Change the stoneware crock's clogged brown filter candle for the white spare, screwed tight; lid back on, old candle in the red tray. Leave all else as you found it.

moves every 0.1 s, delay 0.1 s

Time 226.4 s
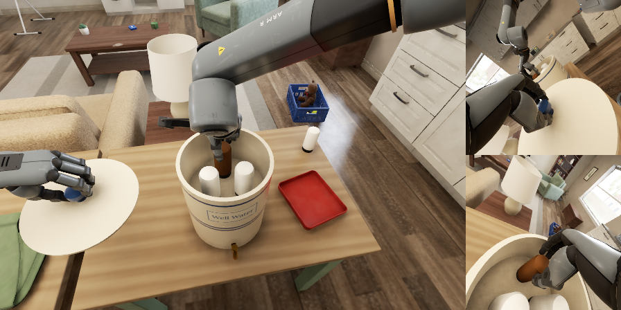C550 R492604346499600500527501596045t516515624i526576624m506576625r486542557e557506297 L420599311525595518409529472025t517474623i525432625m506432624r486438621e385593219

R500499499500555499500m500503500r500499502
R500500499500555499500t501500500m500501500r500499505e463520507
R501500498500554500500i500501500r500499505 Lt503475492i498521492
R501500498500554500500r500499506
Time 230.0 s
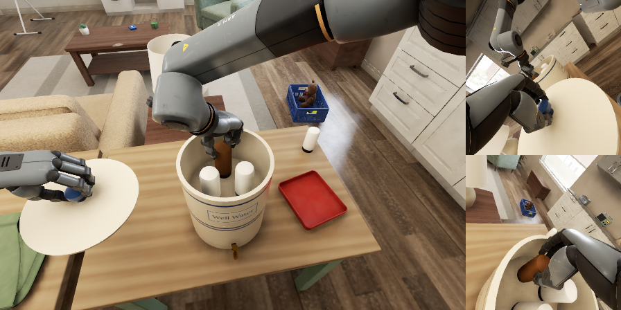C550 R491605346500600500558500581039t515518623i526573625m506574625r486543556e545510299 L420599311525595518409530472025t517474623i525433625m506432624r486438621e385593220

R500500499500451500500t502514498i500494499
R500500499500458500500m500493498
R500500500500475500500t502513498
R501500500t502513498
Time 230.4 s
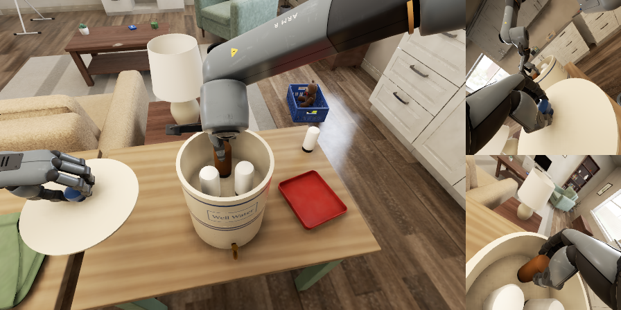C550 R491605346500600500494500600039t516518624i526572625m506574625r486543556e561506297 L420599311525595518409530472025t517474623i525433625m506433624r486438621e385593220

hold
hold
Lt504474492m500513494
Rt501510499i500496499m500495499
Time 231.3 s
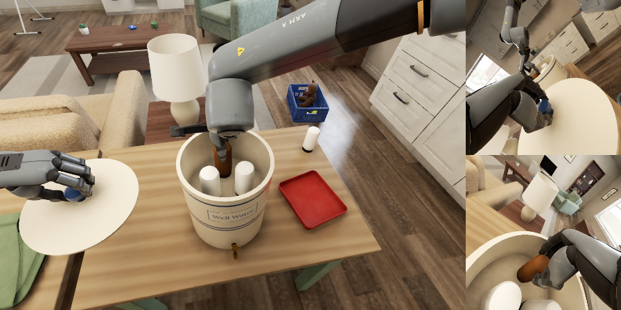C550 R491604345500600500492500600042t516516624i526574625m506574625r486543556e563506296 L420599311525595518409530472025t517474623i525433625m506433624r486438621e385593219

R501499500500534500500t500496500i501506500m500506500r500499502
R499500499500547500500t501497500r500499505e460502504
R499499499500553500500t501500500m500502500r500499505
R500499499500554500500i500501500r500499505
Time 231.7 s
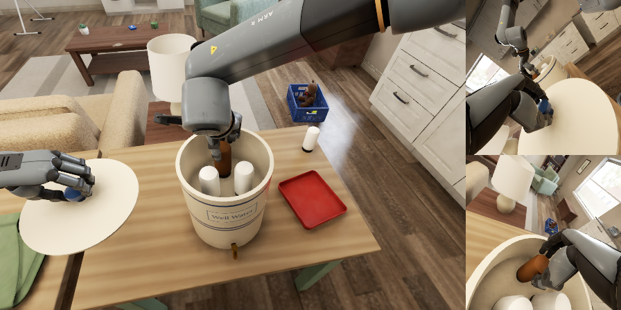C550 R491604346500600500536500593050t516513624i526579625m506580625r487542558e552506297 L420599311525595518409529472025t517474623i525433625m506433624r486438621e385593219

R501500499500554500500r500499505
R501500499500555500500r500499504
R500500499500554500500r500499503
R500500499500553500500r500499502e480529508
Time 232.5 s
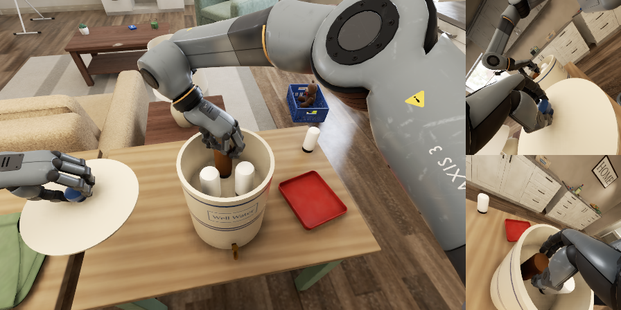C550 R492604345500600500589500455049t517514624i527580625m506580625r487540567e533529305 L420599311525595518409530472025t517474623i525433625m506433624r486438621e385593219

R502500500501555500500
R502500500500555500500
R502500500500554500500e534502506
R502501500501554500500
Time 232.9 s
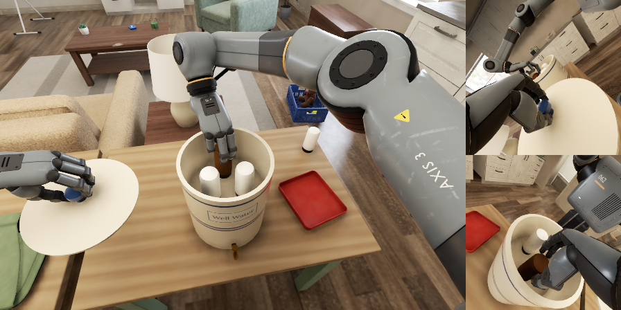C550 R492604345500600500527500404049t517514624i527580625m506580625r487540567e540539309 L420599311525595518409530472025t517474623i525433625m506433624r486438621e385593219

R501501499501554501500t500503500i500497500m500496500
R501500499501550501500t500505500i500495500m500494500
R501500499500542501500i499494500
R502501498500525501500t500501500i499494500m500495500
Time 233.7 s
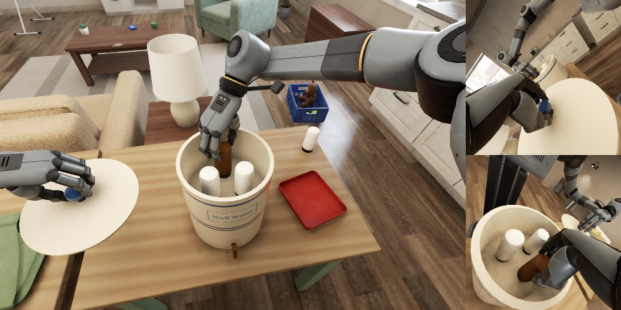C550 R492605346500600500440500420039t517518624i526573625m506574625r487540565e563535309 L420599311525595518409530472025t517474623i525433625m506433624r486438621e385593220

R500499500501447500500i499488498m500487496r500500497e449508501
R499499499501444500500t502522495i499489498m500488497r500500497
R499499500500445500500t502521496r500500497
R499499500500444499500t501519496i499491498m500490497r500500497
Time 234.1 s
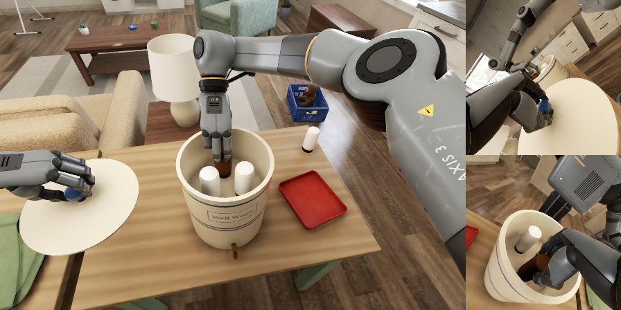C550 R492605346499600500512500401038t517519623i526573625m506573624r487540562e543539309 L420599311525595518409529472025t517474623i525433625m506433624r486438621e385593219

R499499500501444499500t500517496
R499499500501444500500t500516497i499492499m500491498r500501498e484473491
R498499500500445500500t500515498
R498499500500445500500r500501499
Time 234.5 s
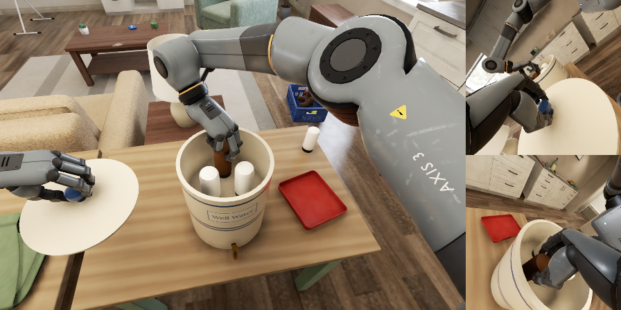C550 R492605346500600500581500442038t517519623i526574625m506574625r487540559e533532306 L420599311525595518409529472025t517474623i525433625m506433624r486438621e385593219

R499499500500444500500t500514497r500501499
R499500500501444500500t500513497m500491497r500501499
R498500500501444500500t500512498i500493499m500492498r500501499
R498500500500444500500t501512498r500501499e523470489
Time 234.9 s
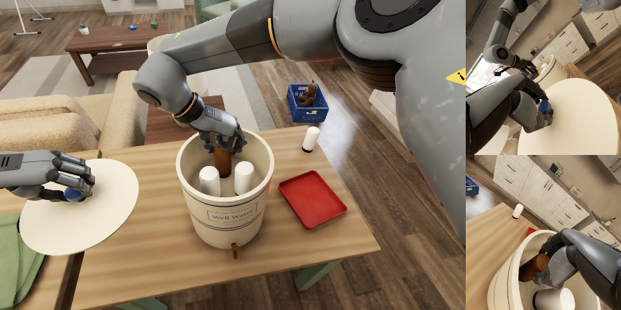C550 R492605346500600500598500521038t516519623i526574625m506574625r487542557e536519302 L420599311525595518409530472025t517474623i525433625m506433624r486438621e385593220

R498500500500444500500t502513498m500491498
R499500500500444500500
R499500500500446500500
R499500500499450500500
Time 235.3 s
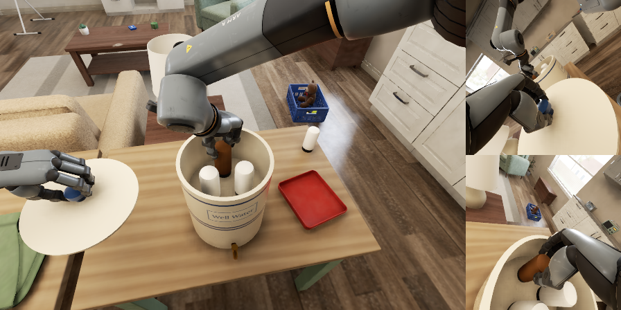C550 R491605346500600500550500587039t515519623i526573625m506574625r486543556e548508298 L420599311525595518409530472025t517474623i525433625m506433624r486438621e385593220

R499500499499457500500e536497496
R499500499500475501500
R499501500500492501500
hold
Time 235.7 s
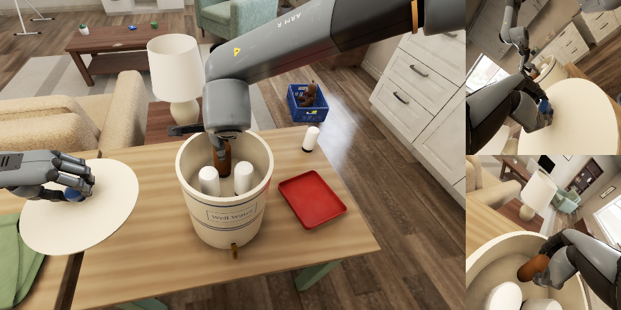C550 R491605345500600500492500600039t516518624i526573625m506573625r486543556e562506296 L420599311525595518409529472025t517474623i525433625m506433624r486438621e384593219

hold
R500500500t502510498i500497499m500495498
R500499500t501504500i500499500m500498500
R500499500t500499500i500501500m500501500
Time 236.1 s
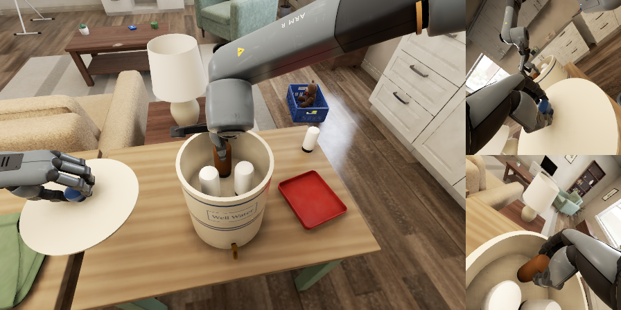C550 R491605346500600500491500600039t516518624i526573625m506573625r486543556e563506296 L420599311525595518409530472025t517474623i525433625m506433624r486438621e385593220

R501498500500503500500t500499500i500501500
R501498500500518500500t500499500i500502500m500502500
R501499500500536500500t500498500i500503500m500503500
R500499499500547500500t500496500i501505500m500506500r500499502
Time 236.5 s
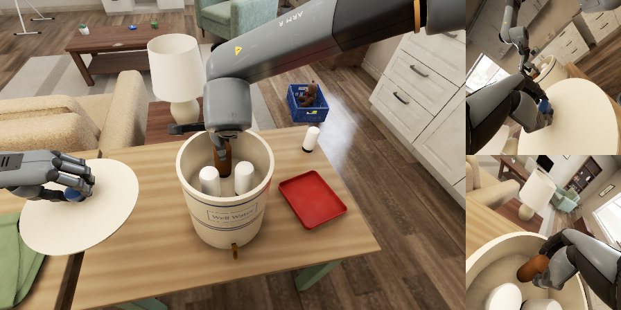C550 R491604346500600500502500600043t515515624i526574625m506575625r486543556e561506296 L420599311525595518409529472025t517474623i525433625m506433624r486438621e385593219

R499499499501553500500t501497500r500499505e457508505
R500499499501555500500t501499500m500503500r500497506
R501499499500555500500t501501500r500498506
R501500498499555500500r500499505
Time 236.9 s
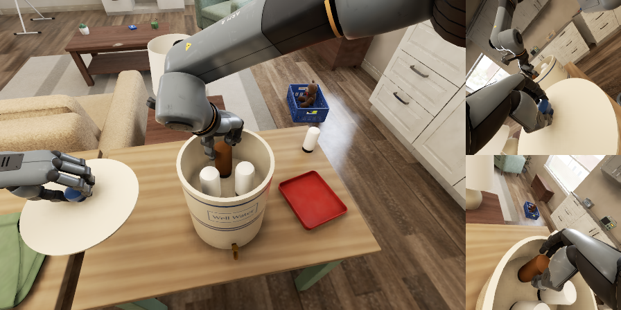C550 R492604346499600500570500571051t516512624i526579625m506580625r487541561e544509299 L420599311525595518409530472025t517474623i525433625m506433624r486438621e385593219

R501500499500554500500m500499499r500500504
R501500499500554500500
R500500499500554500500e486532508
R500500499500553500500
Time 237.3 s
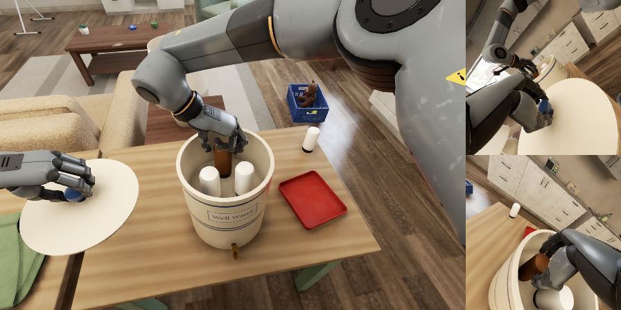C550 R492604345500600500600500494049t516513624i526579625m506579624r487540566e534522303 L420599311525595518409529472025t517474623i525433625m506433624r486438621e385593219

R501499500500554500500
R502500500500554500500
R502500500500554500500
R502500500501554500500
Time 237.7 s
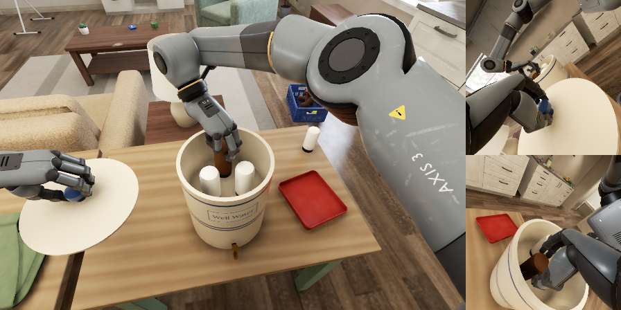C550 R492604345500600500563500423049t516513624i526579625m506579624r487540566e534535307 L420599311525595518409530472025t517474623i525433625m506433624r486438621e385593219

R502500500501554500500e535501507
R501501499501554501500
R502501499501554501500t500503500i500497500m500498500
R502500499500550501500t500509500i499492500m500492500
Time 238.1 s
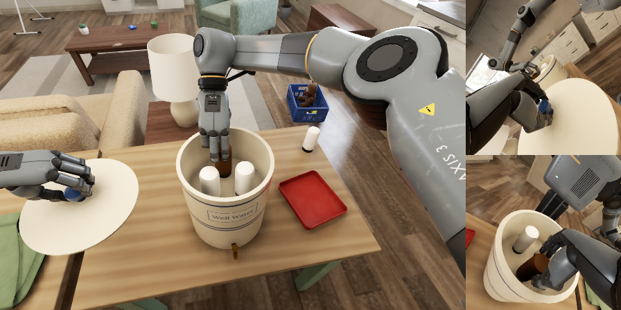C550 R492604346500600500486500401049t516514624i526579625m506579624r487540566e548538310 L420599311525595518409530472025t517474623i525433625m506433624r486438621e385593219

R501500499500542501500t501503500i500499500m500499500e541486494
R501501498501525501500t501513498i500495499m500495499r500501498
R501501498501505500500t503524494i499490498m500491497r500500497
R501501498500483500500t503532491i499485497m500486496
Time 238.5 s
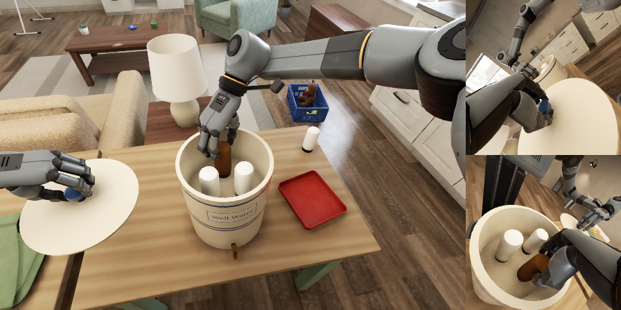C550 R492605346500600500432500426042t516518624i526576625m506576624r487540566e565533308 L420599311525595518409530472025t517474623i525433625m506433624r486438621e385593219

R500500499500464500500r500500497
R500500499501452500500t504531491i499484497m500484496r500500497
R500500499501447500500
R499500499500444500500m500484495r500500497
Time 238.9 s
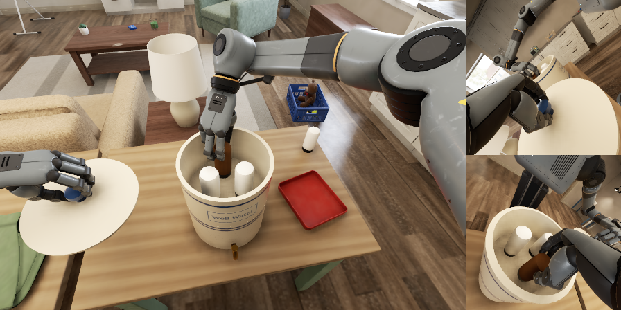C550 R492605346500600500470500404038t516520623i526574624m506575624r487540562e553537310 L420599311525595518409529472025t517474623i525433625m506433624r486438621e385593219

R499500499500444500500
R499500499501444500500
R499500499501443499500t503530492i499485497m500486496r500501498e475480490
R499500500500444499500
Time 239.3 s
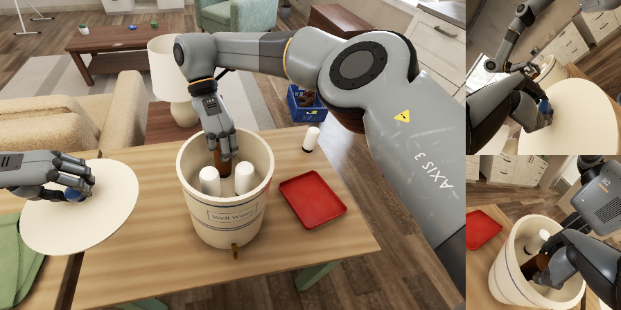C550 R492605346499600500550500413038t516520623i526574625m506574624r487540559e537538308 L420599311525595518409529472025t517474623i525433625m506433624r486438621e385593219

R499500500500444499500t503528492i499486497
R499499500500444500500m500487496r500501499
R499499500500443500500t502526493i499486497
R499499500501443500500r500501499e512464489
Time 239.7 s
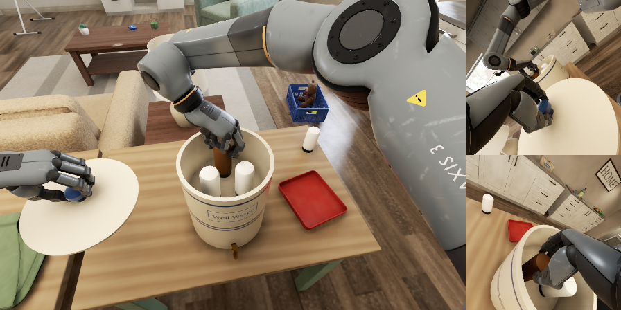C550 R492605346500600500598500479038t516520623i526574625m506574624r487541557e533526304 L420599311525595518409530472025t517474623i525433625m506433624r486438621e385593220

R499498500501443500500
R499498500500445500500
R499498501500445500500t504525493i499487497
R499497501500444500500
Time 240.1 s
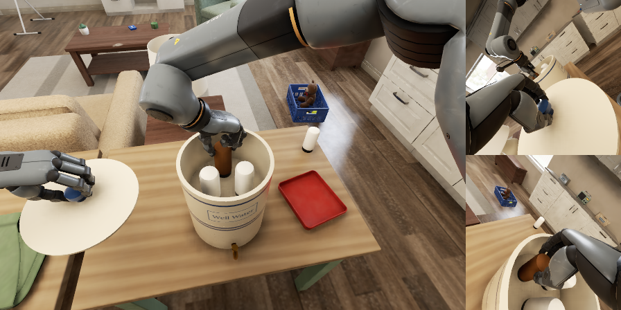C550 R492605346500600500581500559038t515520623i526574625m506575624r486542557e541512300 L420599311525595518409530472025t517474623i525433625m506433624r486438621e385593220

R499497500500445500500e539484492
R500498499500450500500t504526493i499487497
R501498499500458500500
R502498499501476500500
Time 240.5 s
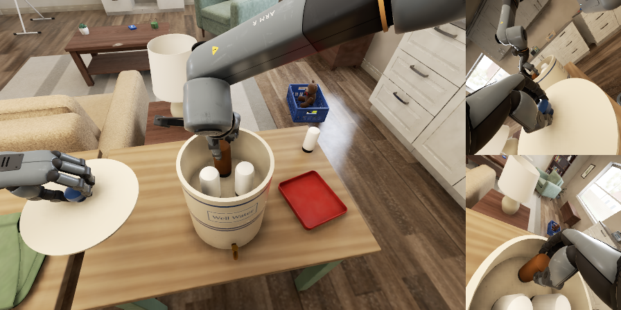C550 R491604346500600500513500599038t516520623i526574625m506574624r486542557e558506297 L420599311525595518409530472025t517474623i525433625m506433624r486438621e385593219

R501498500501492500500
Rt503524494i499488497m500488496
Rt503525493i499487497m500487496
Rt503528492i499486497m500486496
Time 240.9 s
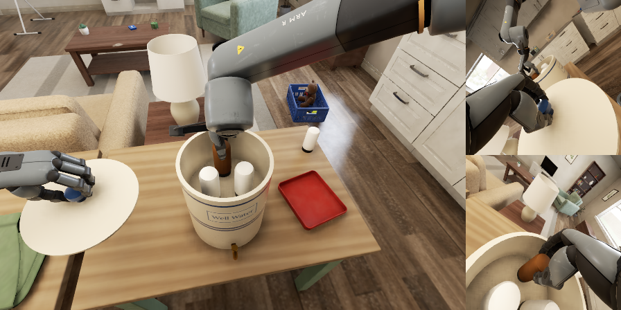C550 R491604345500600500491500600038t516520623i526574625m506574624r486542557e563506296 L420599311525595518409530472025t517474623i525433625m506433624r486438621e385593219

R501494500t504530491i499485496m500485495
R501489500500500501500t504531491
R500482500500501501500
R500476499t504528492i499486497m500486495
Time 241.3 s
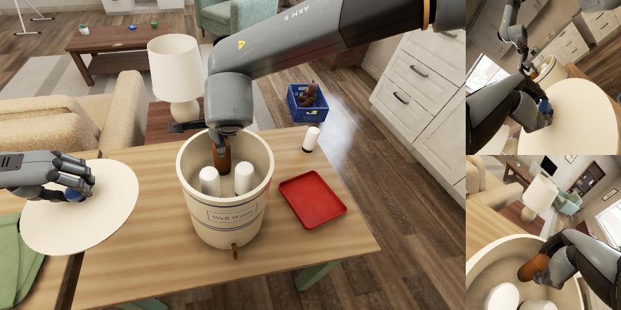C550 R491602346500600500491500600038t516520623i526574624m506574624r486542557e564505295 L420599311525595518409530472025t517474623i525433625m506433624r486438621e385593219

R500464500500502500500t503521495i499489498m500489497
R501455499500503500500t503525494i499488498m500488497e508485485
R501449499500503500500t504528492i499486497m500486496e508484483
R504450498500503500500t504531491i499484497m500484495
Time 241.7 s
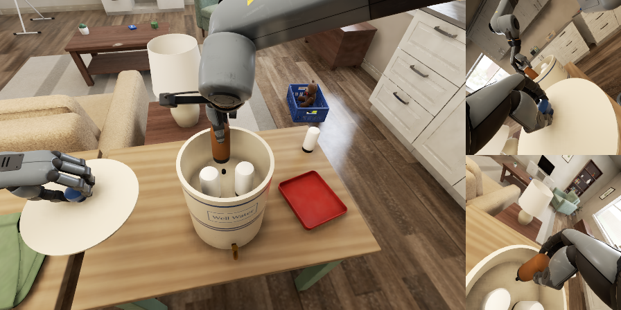C550 R491587346500600500494500600038t516520623i526574624m506574624r486542557e568500291 L420599311525595518409530472025t517474623i525433625m506433624r486438621e385593219

R518461499503504500500
R535475499505505501500
R547488498507505502500t504530491m500485495
R553496498508505502500e540500473
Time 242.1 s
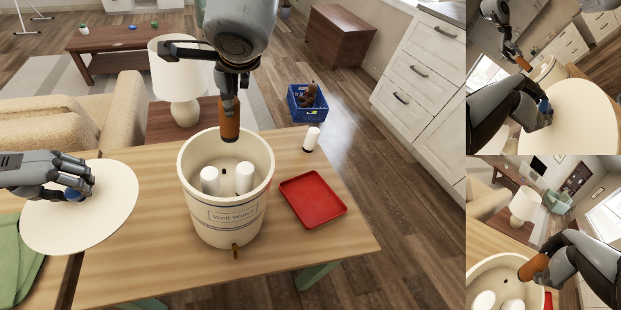C550 R499570346499600504500496600038t516520623i526574625m506574624r486542557e577496283 L420599311526595518409530472025t517474623i525433625m506433624r486438621e385593219

R554501498508505502500t504529492i499486496m500486495e539504472
R553504498508505502500e539509472
R550510499508505502500e536513474
R548518499506505501500e531516478
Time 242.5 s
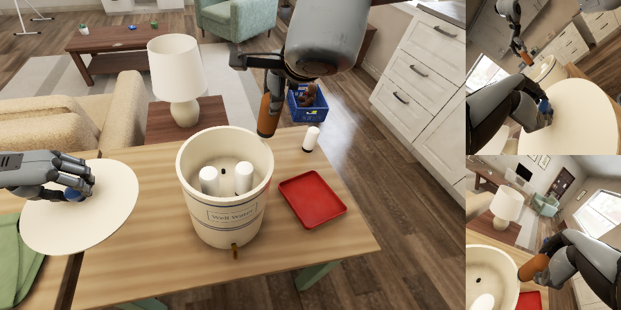C550 R521570346496598517508483598038t516520623i526574624m506574624r486542557e595498270 L420599311525595518409530472025t517474623i525433625m506433624r486438621e385593219

R543527499501504500500e524517487
R537534500496503499500e517516495
R532540501495503499500e510514502
R528544501495503499500e507514506
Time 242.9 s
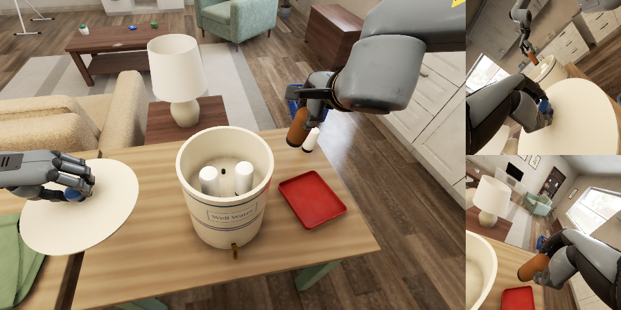C550 R540581346496598520514481597038t516520623i526574624m506574624r486542557e606505264 L420599311525595518409530472025t517474623i525433625m506433624r486438621e385593219

R526544500495503499500e509519508
R526544500495503499500e508520509
R526544500495503499500
R525545500495503499500e505518511
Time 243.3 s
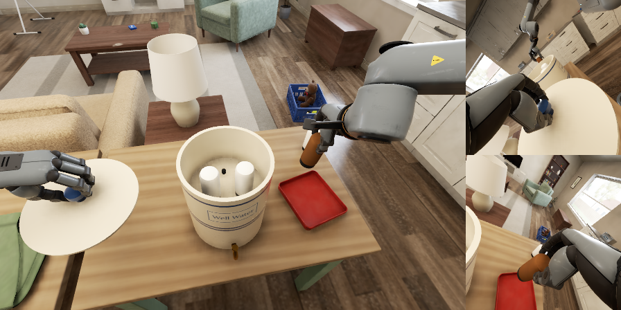C550 R552601346498599512518489598038t516520623i526574624m506574624r486542557e610513267 L420599311525595518409530472025t517474623i525433625m506433624r486438621e385593219

R521546500496503499500e504521514
R517547500496503499500
R512544500496502500500
R507538500496502500500
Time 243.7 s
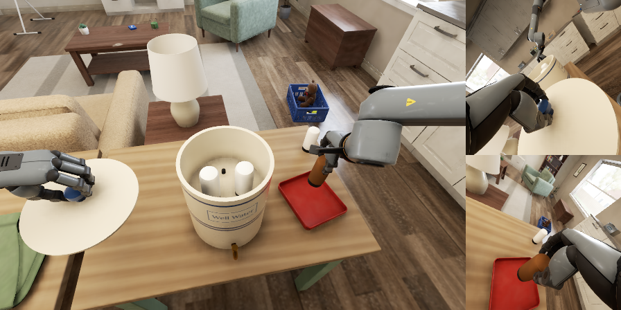C550 R561622346500600504522496597038t516520623i526574624m506574624r486542557e610521274 L420599311525595518409529472025t517474623i525433625m506433624r486438621e385593219

R503528500
R501517499499501499500
R500506499
hold
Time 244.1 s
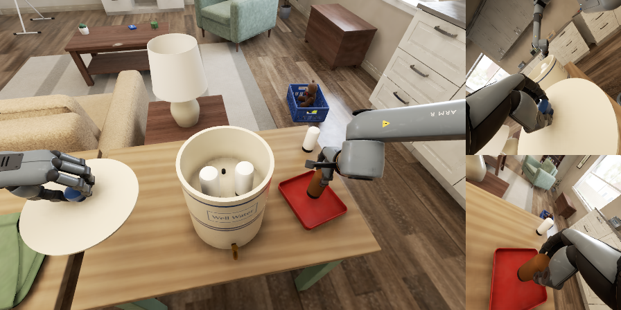C550 R563635346500600500524500597038t516520623i526574624m506574624r486542557e608527280 L420599311525595518409529472025t517474623i525433625m506433624r486438621e385593219

hold
R500505499
R500511500499500500500
R500516500498500500500
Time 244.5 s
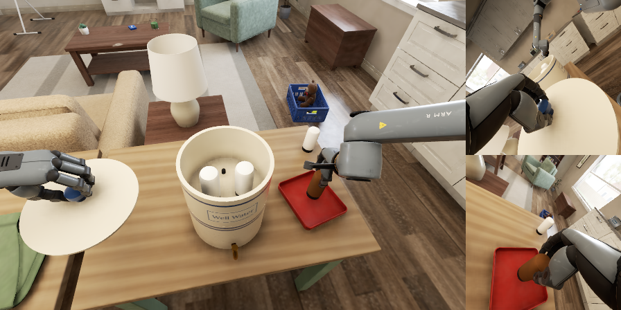C550 R563637347500600500524500597038t516520623i526574624m506574624r486542557e608527282 L420599311525595518409530472025t517474623i525433625m506433624r486438621e385593219

R501518500
R500515499499500499500
R501509499
R500506499
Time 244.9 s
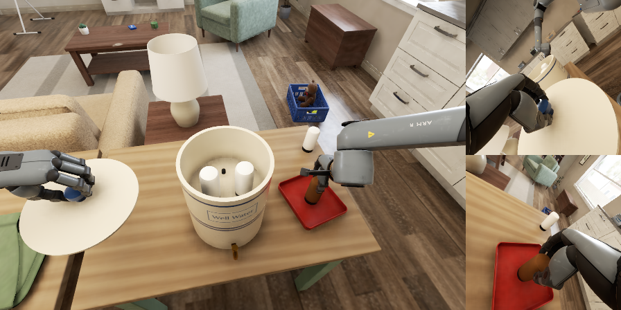C550 R563644346501600498525502597038t516520623i526574624m506574624r486542557e606531285 L420599311525595518409529472025t517474623i525433625m506433624r486438621e385593219

R500506499
hold
R501503499t503531491i499486497m500485495
hold
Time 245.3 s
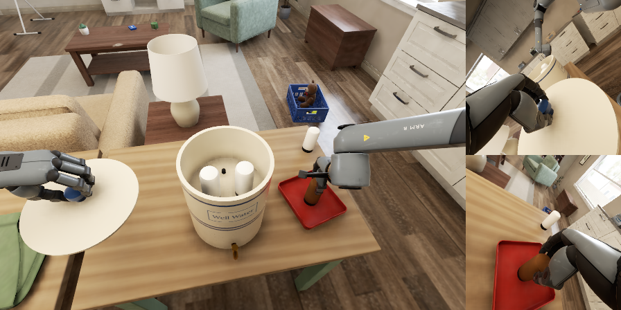C550 R563646347501600498525502597038t516520623i526573624m506574624r486542557e605533287 L420599311525595518409530472025t517474623i525433625m506433624r486438621e385593220

hold
Rt503524494i499489498m500489497
Rt501508499i500496500m500496499
R500501500t500499500i500501500m500501500
R500500500t500499500i500501500m500501500
R501494499t500499500i500502500m500502500
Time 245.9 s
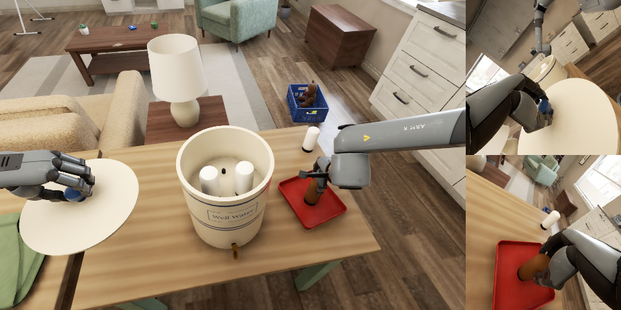C550 R563646347501600498525502597040t515518623i526574624m506575624r486542557e605533287 L420599311525595518409530472025t517474623i525433625m506433624r486438621e385593220

R501487500t500499500i500502500m500502500e501490495
R502477507502500500500t501494500i501506500m500505500r500499502e501486493
R504471516504499500500t501496500i500504500m500503500r500499505e503486491
R508477530508498500500t501493500i501508500m500508500r500499505e501493496
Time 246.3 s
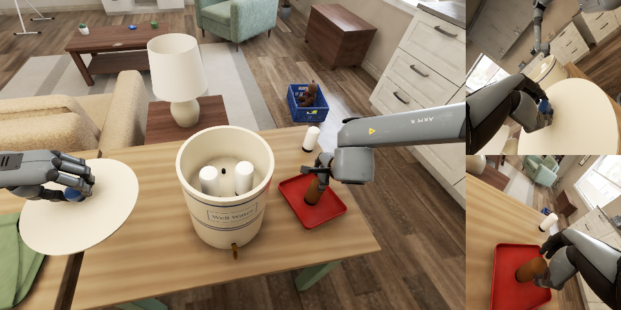C550 R563640348501600499525501597045t515516624i526577624m506578624r487542557e606529284 L420599311525595518409530472025t517474623i525433625m506433624r486438621e385593219

R512486543511498499500t501495500m500505500r500499506
R514492549512498499500r500499505
R514494550512498499500r500499504
R514497550507498499500
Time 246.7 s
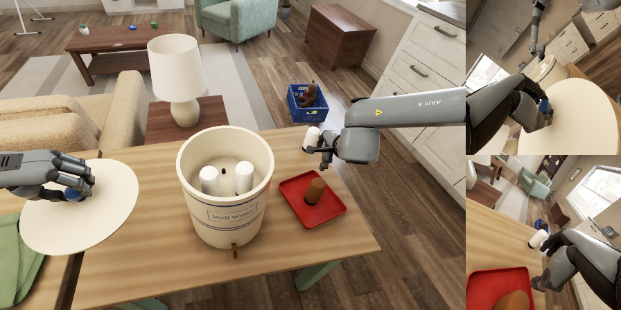C550 R568633366502599513522487597059t516509624i527585624m506584624r487540564e605529285 L420599311525595518409530472025t517474623i525433625m506433624r486438621e385593219

R514500550500498500500r500500501
R512503547495498501500r500500501e479513522
R511505544493498501500e485525519
R511506544492498501500e491540514
